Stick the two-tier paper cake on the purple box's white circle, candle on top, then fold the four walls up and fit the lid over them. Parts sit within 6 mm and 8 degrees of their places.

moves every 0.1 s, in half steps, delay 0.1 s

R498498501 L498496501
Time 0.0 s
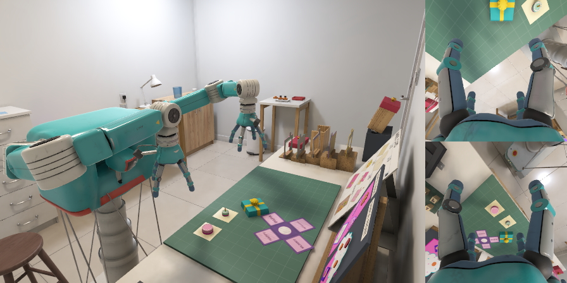C518 R465590424500600499551501586126t500427623i572500623m500572623r428500623e416546373 L530584489499600500449499414126t500573623i573500623m500427623r427500623e503540556

R498492501 L498492501
R498482501e503502501 L498482501e503498501
R497468502e504496502 L497468502e504490499
R497456502e502484503 L498456501e502478499
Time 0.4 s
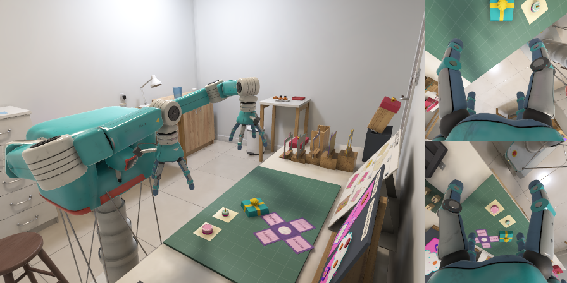C518 R465588424500600500551501586126t500427623i572500623m500572623r428500623e416546373 L530582489499600500449499414126t500573623i573500623m500427623r427500623e503540555

R498448501e502476506 L498448501e501472494
R498448501e502472506 L498448501e499470496
R498458501e501474504 L498458501e499472498
R498464501e499476503 L498464501e500474500
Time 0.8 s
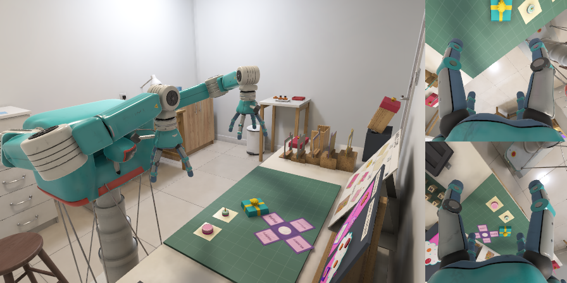C518 R465577424500600500551501586126t500427623i572500623m500572623r428500623e417541374 L530571489499600500449499414126t500573623i573500623m500427623r427500623e503534555

R498462501e499472503 L497462499e500470500
R498456501e499468503 L497456499e499466498
R498458501e499470503 L498458501e499468498
R498462501e499474503 L498462501e500472500
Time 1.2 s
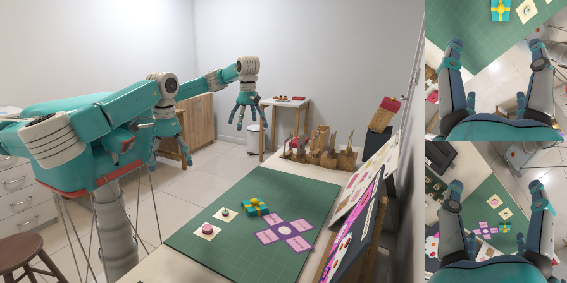C518 R465568424500600500551501586126t500427623i572500623m500572623r428500623e417535375 L530562489499600500449499414126t500573623i573500623m500427623r427500623e503527554

R500460500e501472502 L498460501e500468500
R498456501e499468503 L498456501e499464498
R497462499e501474502 L498462501e501470497
R498464501e501476502 L498464501e502472499
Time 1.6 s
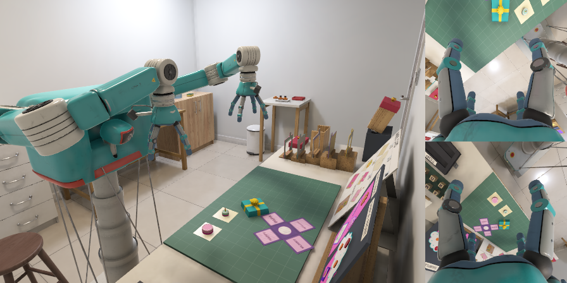C518 R465560424500600500551501586126t500427623i572500623m500572623r428500623e417528375 L530554489499600500449499414126t500573623i573500623m500427623r427500623e503520554

R498468501e501476502 L500468500e501472502
R498480501e501490502 L498480501e501484502
Re501502502 Le502498499
hold
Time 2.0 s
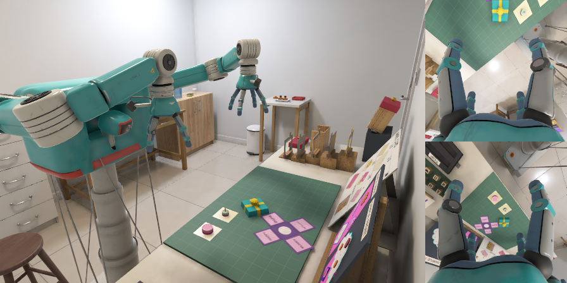C518 R465555424500600499551501586126t500427623i572500623m500572623r428500623e417524376 L530549489499600500449499414126t500573623i573500623m500427623r427500623e503515554

hold
hold
hold
B500500498
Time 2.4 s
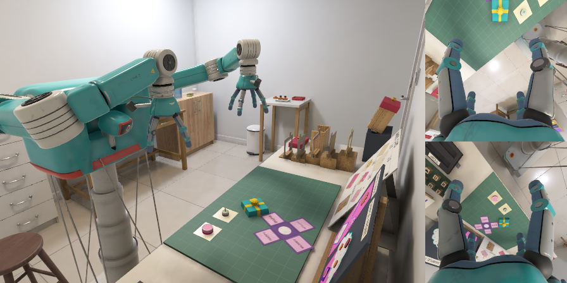C518 R465555424500600500551501586126t500427623i572500623m500572623r428500623e417524376 L530549489499600500449499414126t500573623i573500623m500427623r427500623e503515553

L498496501 B501500489
B502500474
R497496499 L498496497 B502499459
R496496498 B503498448
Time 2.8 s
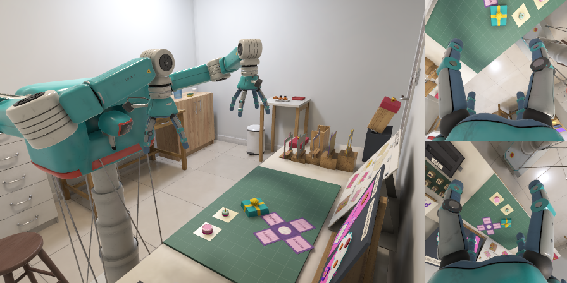C518 R462555421500600499555501583126t500427623i572500623m500572623r428500623e414524375 L531549482499600500445499417126t500573623i573500623m500427623r427500623e506515550

B504496440
B505494434
L499498498 B505492432
R499498498 B505490435
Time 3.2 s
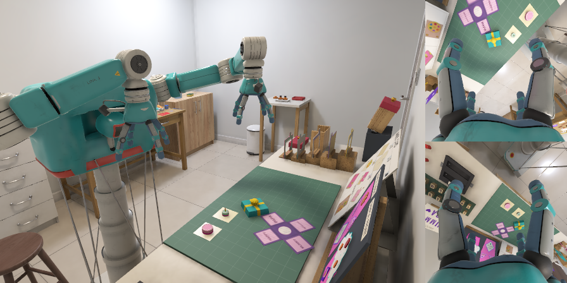C518 R452555409500600499569501573126t500427623i572500623m500572623r428500623e395524371 L530549458499600500432499427126t500573623i573500623m500427623r427500623e517515526

B505487441
B505484447
B504482456
B504480465
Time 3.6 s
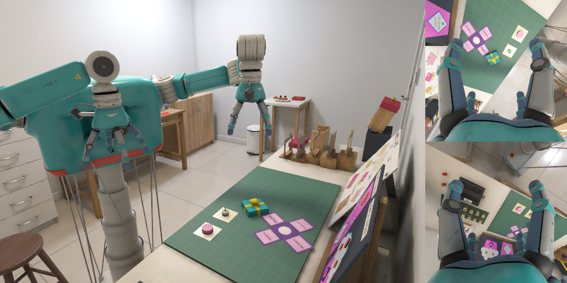C518 R437555396500600500582501557126t500427623i572500623m500572623r428500623e375524372 L523549427499600501418499443126t500573623i573500623m500427623r427500623e525515499

B504479473
L498496504
hold
R501496504
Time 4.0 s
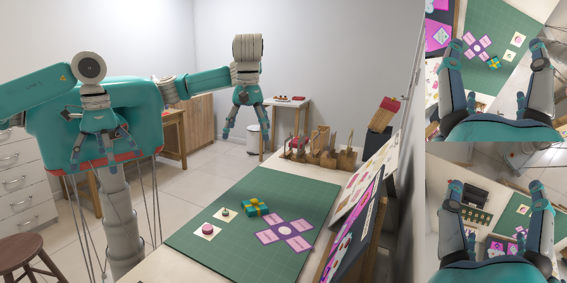C518 R433555393500600500585500552126t500427623i572500623m500572623r428500623e368524373 L521549420499600501415500448126t500573623i573500623m500427623r427500623e527515490

L498496504
hold
L499498503
hold
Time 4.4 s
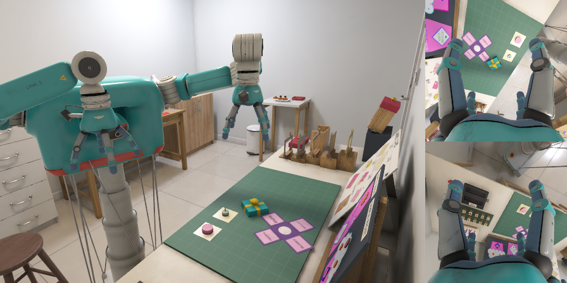C518 R433555393499600500585501552126t500427623i572500623m500572623r428500623e368524373 L521549420499600501415499448126t500573623i573500623m500427623r427500623e527515490

hold
hold
hold
R507502493494502495500t500508500i492500500m500492500r508500500e497490499 L494506502t500492500i491500500m500509500r509500500 B500500500
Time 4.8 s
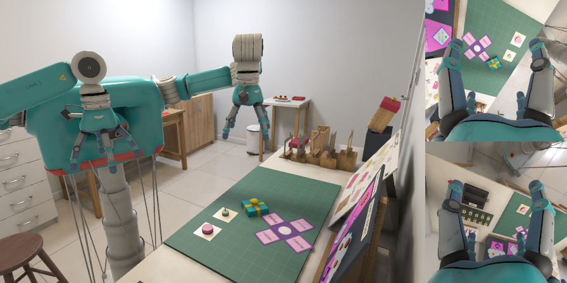C518 R433555393499600500585501552126t500427623i572500623m500572623r428500623e368524373 L521549420499600500415499448126t500573623i573500623m500427623r427500623e527515490

R515508483488506489500t500512500i488500500m500488500r512500500e493490497 L486516505500498500500t500488500i488500500m500512500r512500500e502498506
R520510472480510485500t500511500i489500500m500489500r511500500 L477528509500494500500t500489500i489500500m500511500r511500500e502496511
R533516463475512481500t500509499i490500499m500490499r510500499 L480536509500490500500t500491499i490500499m500510499r510500499
R547516451469514473500t500506500i490500500m500490500r510500500 L477550509500488500500t500494500i489500500m500511500r511500500
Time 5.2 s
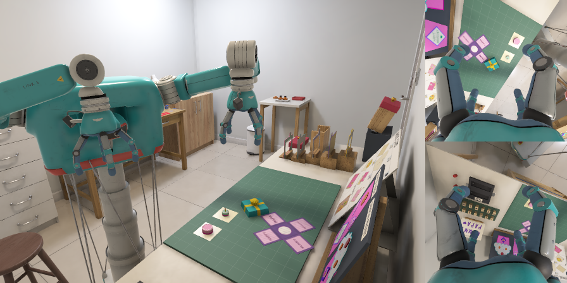C518 R436558389508599488588499547108t500439623i561500624m500561624r439500624e365523374 L517554421499600501416500446108t500561623i561500623m500439623r439500623e527515491

R551512446465516466500t500505500i490500500m500490500r510500500 L471554510500488500500t500495500i489500500m500511500r511500500
R546504447463518463500t500505500i495500500m500495500r505500500 L465552512499488498500t500495500i488500500m500512500r512500500
R542498447463518460500t500506500i496500500m500496500r504500500 L464554508499488498500t500494500i488500500m500512500r512500500
R542492447465518459500t500499500i496500500m500496500r504500500 L466556504498488501500t500492500i488500500m500512500r512500500
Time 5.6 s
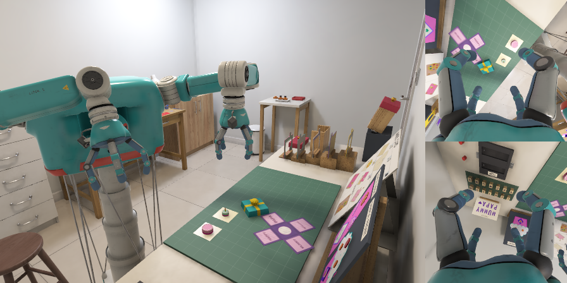C518 R448560376528588461592487538092t500446623i551500623m500551623r449500623e366525373 L511566423500600500422500438089t500554623i548500623m500452623r452500623e529519493

R538484450467516459500t500502500i489500499m500489499r511500499 L468558503498490501500t500491500i494500500m500506500r506500500
R534474458468514456500t500503500i499500500m500499500r501500500 L468558507500490500500t500491500i495500500m500505500r505500500
R530468463468514456500t500505500i496500500m500496500r504500500 L468556507500488500500t500492500i496500500m500504500r504500500
R527464469468512456500t500502500i505500500m500505500r495500500 L470556506500488500500t500500499i497500500m500503500r503500500
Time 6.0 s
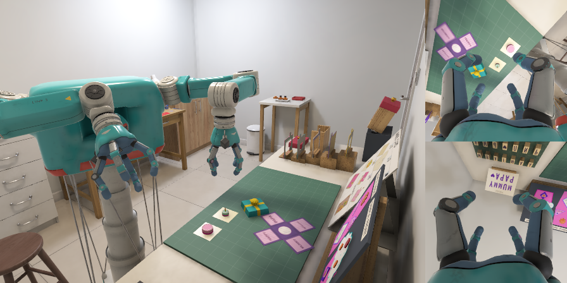C518 R456557366544567440589470533083t500448623i545500623m500545623r455500623e365528372 L505578424499600500426500432072t500545623i540500623m500460623r460500623e529525492

R525460473467510455500 L475558505500488500500t500496499i491500498m500509498r509500498
R519454482469508454500e500516500 L476560504500488500500t500497500i499500500m500501500r501500500
R514452488470506453500e500514500 L475560505500488500500t500495500
R508448494470504453500 L477560506499488498500t500500501i502500501m500498501r498500501
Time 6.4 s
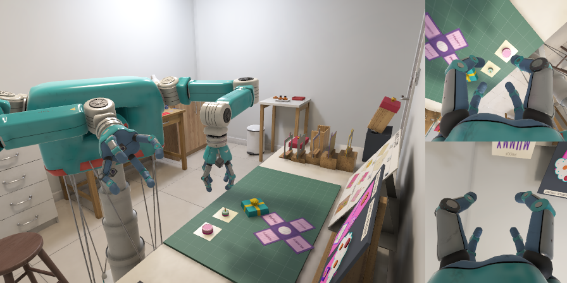C518 R461548359556533424579450536085t500450623i549500623m500549623r451500623e365532372 L499591425499600501433500426061t500541623i534500622m500466622r466500622e529532491

R503448501469502454500 L480562506499488498500t500498500i502500500m500498500r498500500
R497448509469500454500 L482562505500488500500t500498500i501500500m500499500r499500500
R492448517470498453500 L482562505500488500500
R487448523470496453500 L483562504498488501500
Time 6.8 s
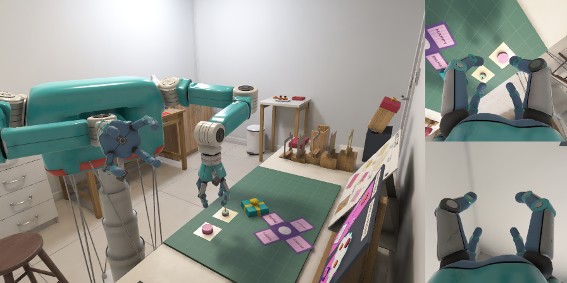C518 R462535359559490420556434550086t500450623i549500623m500549623r451500623e365536372 L495607426500600501441500419061t500538623i537500623m500463623r463500623e528539489

R483450528470496453500e502518503 L486560505498490501500
R476452536469494454500e502516503 L491552504499488498500
R472456544467492455500e502516503 L492540503499488498500
R468462549468490456500e505516504 L494528502500488500500
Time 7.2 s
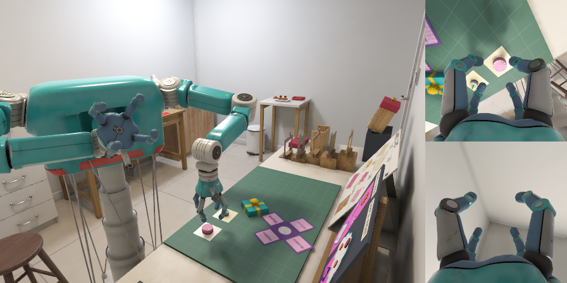C518 R458524366552452429529432567086t500450623i549500623m500549623r451500623e365541372 L492620427500600500449500414060t500537623i537500623m500463623r463500623e527547488

R464466554468488456500e505512504 L496516501500488500500
R458474560468486456500e505512504 L499508503500490500500
R455478565466484458500e505510504 L498500501499492498500
R451486570465484459500e504526507 L498498501499494498500
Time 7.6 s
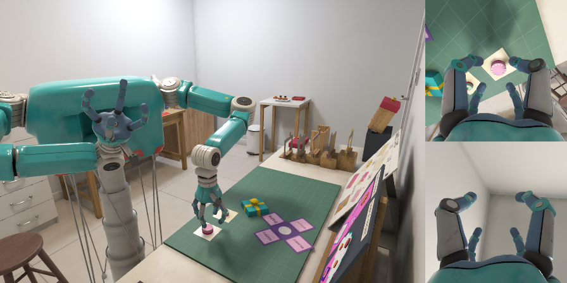C518 R451518377540426446505443582086t500450623i549500623m500549623r451500623e366544373 L491624427500600500455500411060t500537623i537500623m500463623r463500623e526550487

R449492574463484460500e496546508 L498498501500496500500
R447502575461482461500e495554511
R446508578463482463500e495556513
R452512571467484469500e495548513
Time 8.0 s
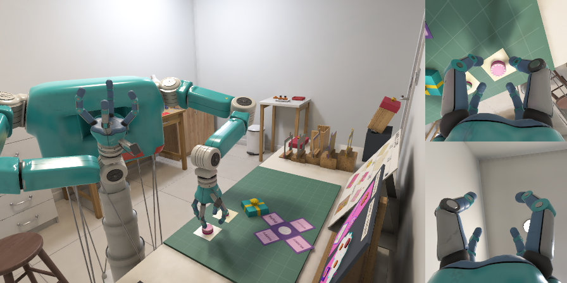C518 R438517395517404477477474594086t500450623i549500623m500549623r451500623e366552375 L491624426500600500458500409060t500537623i537500623m500463623r463500623e526550487

R458514560471488476500e497528509
R469512543478490481500e497520507
R479510529484494487500e495522506
R488506518491496494500e496516505
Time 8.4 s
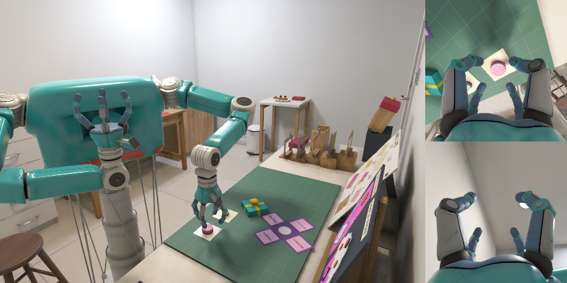C518 R430520407502400497466496594086t500450623i549500623m500550623r451500623e365559377 L491624426500600500458500409060t500537623i537500623m500463623r463500623e526550487

R492500510495498496500
R496498505
hold
hold
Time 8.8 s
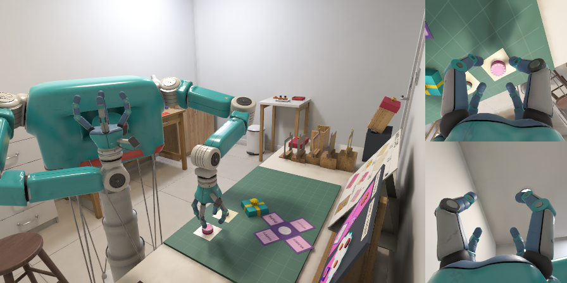C518 R429521408500400500465500594086t500450623i549500623m500550623r451500623e365561378 L491624427500600500458500409060t500537623i537500623m500463623r463500623e526550487

hold
hold
hold
R498494504 L499494503
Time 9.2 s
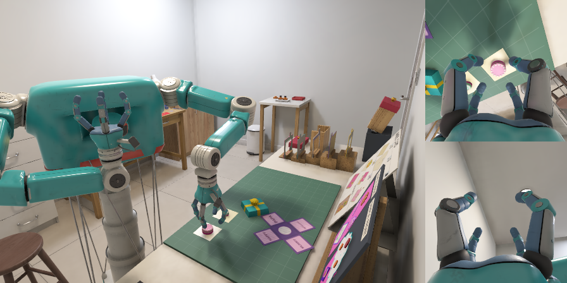C518 R429521408500400500465500594086t500450623i549500623m500550623r451500623e365561378 L491624427500600500458500409060t500537623i537500623m500463623r463500623e526550487

hold
hold
L498496501
hold
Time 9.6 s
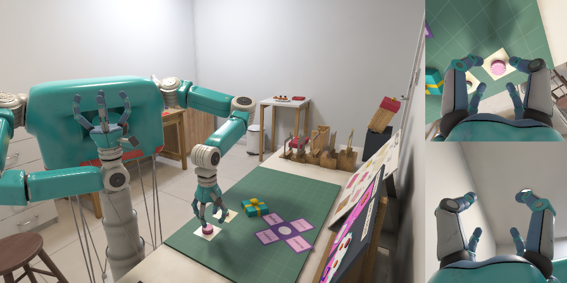C518 R429521409500400500465500594086t500450623i549500623m500550623r451500623e365561378 L491623427500600500458500409060t500537623i537500623m500463623r463500623e526550487

L498498501t500496500i496500500m500504500r504500500
L495506506t500495500i495500500m500505500r505500500
L491516511
L490526514t500497500i495500499m500505499r505500499
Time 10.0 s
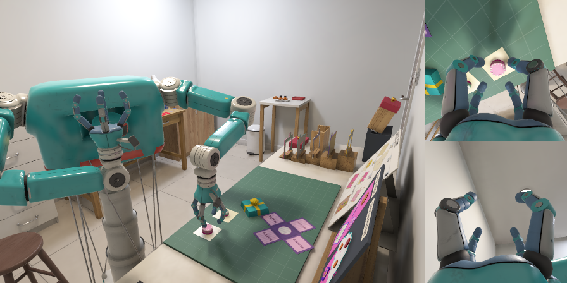C518 R429521409500400500465500594086t500450623i549500623m500550623r451500623e365561378 L490625427500600500458500409053t500533623i533500623m500467623r467500623e526550487

L490532514t500499500i499500500m500501500r501500500
L490534514
L494530509
L496522505
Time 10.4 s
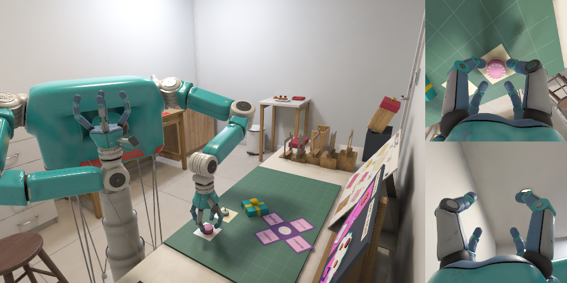C518 R429521409500400500465500594086t500450623i549500623m500550623r451500623e365561378 L488632430500600500458500409050t500532623i531500623m500469623r469500623e525554488

L498514501
L500508500
hold
L499500503
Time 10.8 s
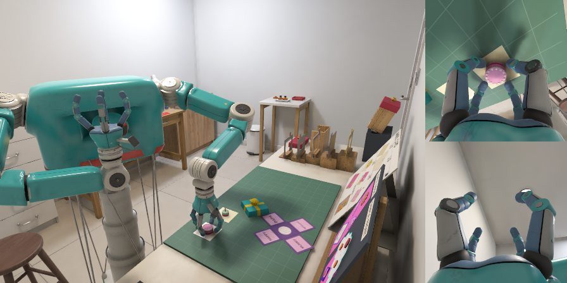C518 R429521409500400500465500594086t500450623i549500623m500550623r451500623e365561378 L489635430500600500458500409050t500532623i532500623m500468623r468500623e524556488

hold
hold
L498496501
hold
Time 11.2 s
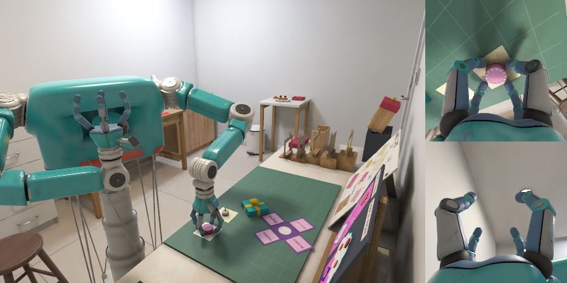C518 R429521409500400500465500594086t500450623i549500623m500550623r451500623e365561378 L488635430500600500458500409050t500532623i532500623m500468623r468500623e524557488

hold
Lt500496500i495500500m500505500r505500500
hold
Lt500496500i495500500m500505500r505500500
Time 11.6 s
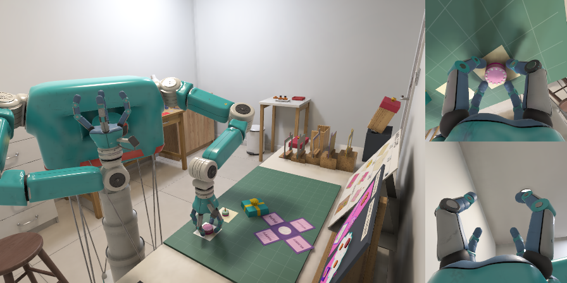C518 R429521409500400500465500594086t500450623i549500623m500550623r451500623e365561378 L488635430500600500458500409046t500530623i530500623m500470623r470500623e524557488

Lt500496500i495500500m500505500r505500500
Lt500496500i495500500m500505500r505500500
Lt500496500i495500500m500505500r505500500
Lt500496500i497500500m500503500r505500500
